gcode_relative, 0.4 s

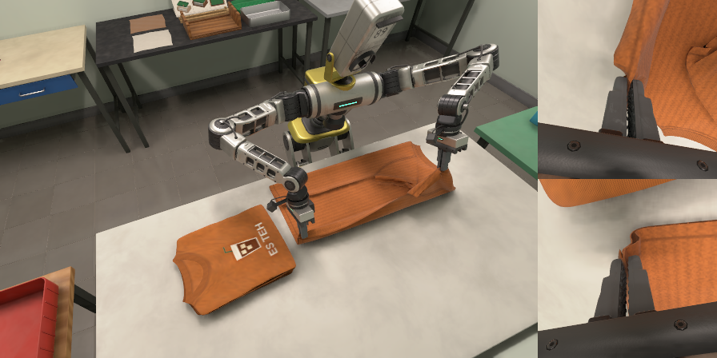R 481 -319 65, 37 3 -93, -92 -7 -37, 5. L 450 187 176, 37 3 -93, -92 -7 -37, 4. Base. Camera 890 -531 912, -61 16 -78, 30 95 -4

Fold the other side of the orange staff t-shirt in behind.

T1 G91 G1 X15.2 Y-8.7 Z0.2 A-0.2 B-0.2 C-1.0 S4.4
T2 G91 G1 X25.0 Y-8.2 Z0.2 A-0.3 B0.0 C-1.1 S3.9
M100 (base) -22.0 -0.1 1.3
